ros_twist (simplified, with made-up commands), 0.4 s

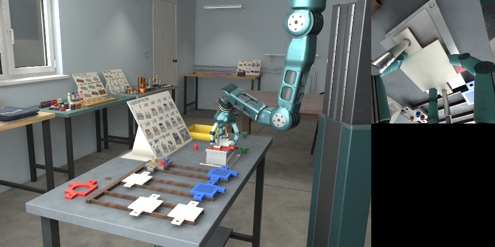R 276 -297 889, 1 0 -100, 0 100 0, 83, tips 0 -56 152, 34 20 152, -46 27 152. Base. Camera 615 1201 1316, -11 -97 -22, -99 11 1

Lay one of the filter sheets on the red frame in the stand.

twist: {linear: {x: 0.000, y: 0.000, z: 0.000}, angular: {x: 0.00, y: 0.00, z: 0.00}}
gripper: {position: 0.095}
thumb: {thumb_x: 0.000, thumb_y: -0.054, thumb_z: 0.003}
index: {index_x: 0.063, index_y: 0.030, index_z: 0.013}
middle: {middle_x: -0.065, middle_y: 0.032, middle_z: 0.009}
cmd_vel: {linear: {x: 0.000, y: 0.000}, angular: {z: 0.000}}
